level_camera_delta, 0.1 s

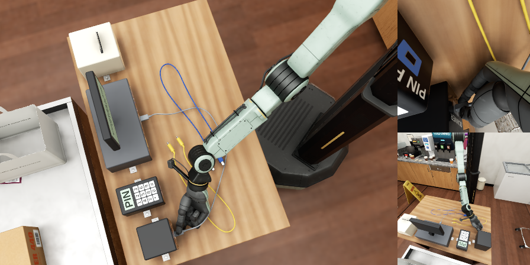R -60 1376 36, -48 13 -87, 44 89 -12, 0, tips 11 49 146, 22 70 152, 8 54 76, -14 52 67. Base. Camera 1423, 0 97 25, 100 0 0

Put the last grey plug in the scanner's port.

R492495494502500506500t511527489i506463483m500500500r500500501 B500500500
